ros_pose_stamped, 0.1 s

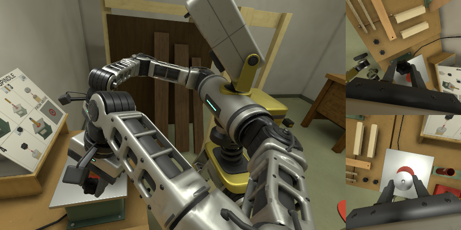R 513 -10 308, 28 12 -95, 41 -91 0, 48. L 469 192 344, 30 -2 -96, 79 -56 26, 36. Base. Camera 375 458 695, -23 -82 -52, -97 21 10
right_pose: {position: {x: 0.5131, y: -0.0098, z: 0.3079}, orientation: {x: -0.966, y: -0.209, z: -0.152, w: 0.032}}
right_gripper: {position: 0.0481}
left_pose: {position: {x: 0.4689, y: 0.1915, z: 0.3444}, orientation: {x: 0.873, y: 0.463, z: 0.127, w: 0.080}}
left_gripper: {position: 0.0359}
base: {forward: 0.0000, left: 0.0000, turn_left: 0.000}

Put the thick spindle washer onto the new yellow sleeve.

right_pose: {position: {x: 0.5131, y: -0.0098, z: 0.2953}, orientation: {x: -0.966, y: -0.209, z: -0.152, w: 0.032}}
right_gripper: {position: 0.0361}
left_pose: {position: {x: 0.4688, y: 0.1912, z: 0.3444}, orientation: {x: 0.873, y: 0.463, z: 0.127, w: 0.080}}
left_gripper: {position: 0.0249}
base: {forward: -0.0001, left: 0.0000, turn_left: 0.000}
